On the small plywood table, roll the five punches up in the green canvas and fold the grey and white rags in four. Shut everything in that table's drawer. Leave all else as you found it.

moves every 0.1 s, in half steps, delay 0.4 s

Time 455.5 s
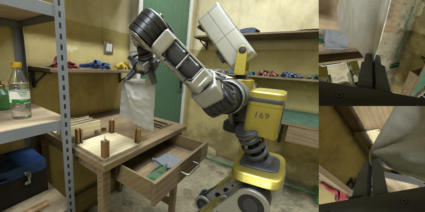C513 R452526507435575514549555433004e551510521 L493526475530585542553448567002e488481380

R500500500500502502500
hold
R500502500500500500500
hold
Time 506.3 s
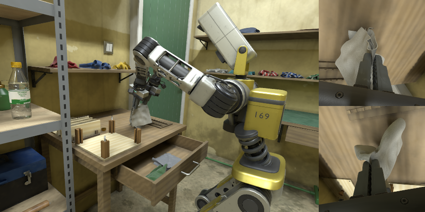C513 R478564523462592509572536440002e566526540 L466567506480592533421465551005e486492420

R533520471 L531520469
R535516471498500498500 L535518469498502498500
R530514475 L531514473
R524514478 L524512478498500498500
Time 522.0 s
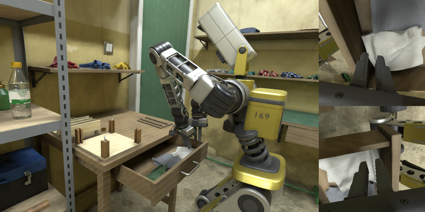C513 R559606495506598481587486452013e610545553 L541606471532593517449502586013e498491435

R500468504501486506500 L483470490505514507500e478492456
R498472504502488504500 L485474493506512505500e480494460
R498476504502490504500 L487476493504510504500e485492466
R500480504500492504500 L488480495504508504500
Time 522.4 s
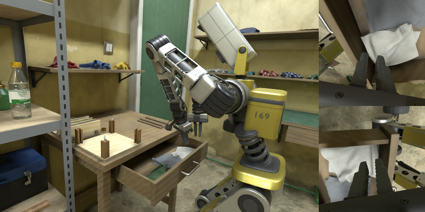C513 R559599497504598483592490462013e611542554 L536598468529594517458496591013e494487427

R500484502500494504500 L490484497504506502500
R500488502500494502500 L492488497502504502500
R500492502 L494490497500504502500
hold
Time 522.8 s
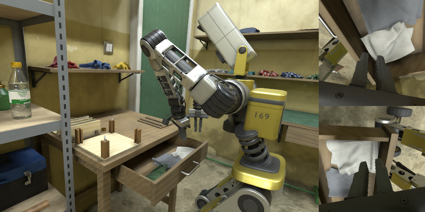C513 R559593497502599484595493469013e612539555 L534593467527594518465492593013e491485420

hold
hold
R498500498500496500515 L498500496500502500500
R498502496500490502500 L495496491502504502500
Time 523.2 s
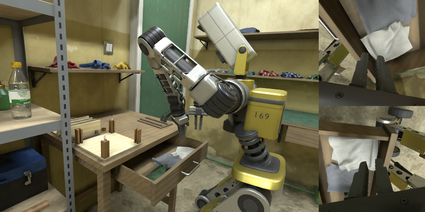C513 R559591498501599483596494472013e612538555 L532591466526595518468490594013e490485417

R496504496500486502500 L489494489502504504500
R497506494500482502500 L487492487500506504500
R495506491500478502500 L484490482500510504500
R495508489500474502500 L482488478501512506500
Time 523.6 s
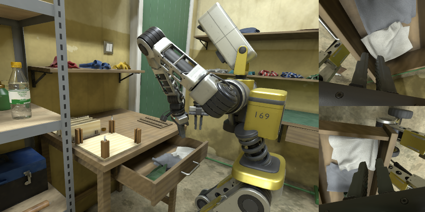C513 R558591497501599483597495476028e611538555 L532590465526595518470490595013e490485416

R495508489498472502500 L480488478501512506500
R495508489498472504500 L480488478501510506500
R495508489500472504500 L480488478501510506500e486506459
R495508489500472504500 L480488478499512506500e478516454
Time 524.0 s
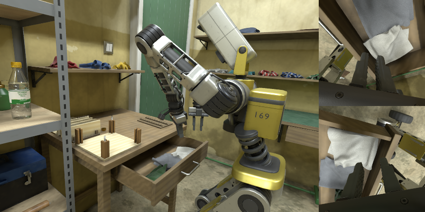C513 R557593496502599484600496491028e608540554 L528588462524596517477488596013e488483410

R495508491500472502500 L478488478499512506500e476522452
R495508491498472502500 L478488478501512506500e480522452
R495506489498472504500 L480488478501512506500e480524452
R495506489500472504500 L480488478501512508500e482526452
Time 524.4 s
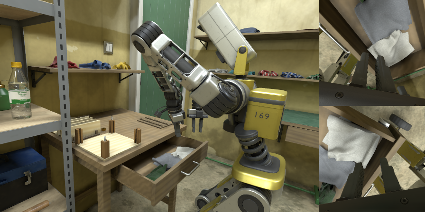C513 R556594493503599483599499513028e605541554 L524585457521596516485487598013e485485401

R495508491500472502500 L480488478501512508500e484528452
R493510489500472502500 L478488476499512506500e486528451
R493516487500472502500 L473486469499514506500e489532441
R495522488500472500500 L467486463499518508500e492536433
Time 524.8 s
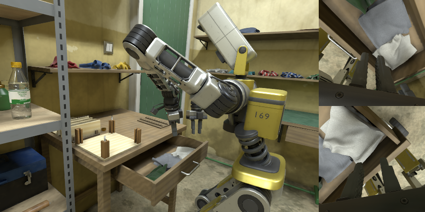C513 R555596491505598483594501533028e602542553 L519583452517597516495485599013e481490390

R495526486500472498500 L464488459499520508500e494544429
R493530485500472498500 L460488456497522508500e501544428
R493532483500472498500e469512489 L458486452497522508500e509546428
R493530485500472498500 L458484452497522510500e512540431
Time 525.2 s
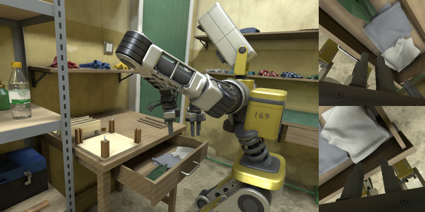C513 R554599489508598484585502553028e597544552 L514580446514598514507485599013e479497377

R493530485500472498500 L456486452499522510500e520532436
R495534486498472498500 L456488454497522510500
R497536486498480498500 L456488450497524508500
R501540488500488498500 L455490446495524508500
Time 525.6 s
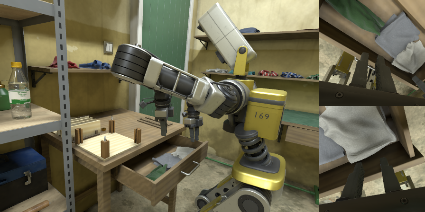C513 R553606485513598487572500570028e590547550 L505577435510599511524487596013e480507362

R503538492 L459494446495522506500
R505534494 L466496455495520506500
R502526498 L475496466496516504500
R500520498 L482496476498510504500
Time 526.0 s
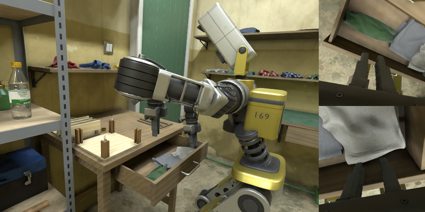C513 R552614483516598488560499580028e585551547 L495574424505600508541491591013e486514348

R500510498 L489498487
hold
hold
hold
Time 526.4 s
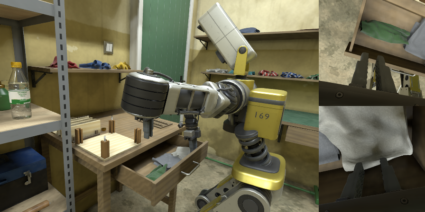C513 R553620482517598489560499580028e585554546 L489573416503600505551494586013e490520342

R500502502
R500504502
R500508500
R500510498
R502510498
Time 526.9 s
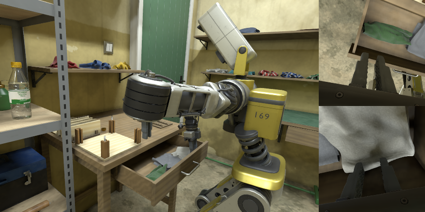C513 R553620482516598489560499580028e585555546 L489573416503600505551494586013e491521341

R502512500
R500512500
R500512500
R500512498
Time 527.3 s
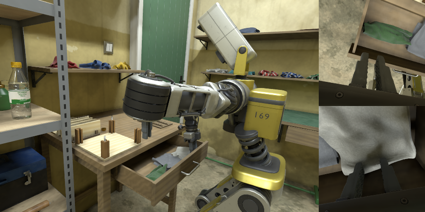C513 R553622482516598489560499580028e585556545 L489573416503600505551494586013e491521341

R500512498
R500510500
R500510500
R500508500
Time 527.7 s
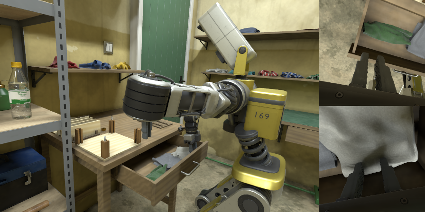C513 R553625481516598489560499580028e586557545 L489573416503600505551494586013e491520341

R500506500
R500504500
hold
hold
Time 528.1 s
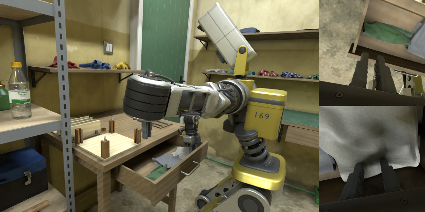C513 R553627481517598489560499580028e586558544 L489573416503600505551494586013e491520341

R500492500
R498482500
R496472502
R496464504
R496454504
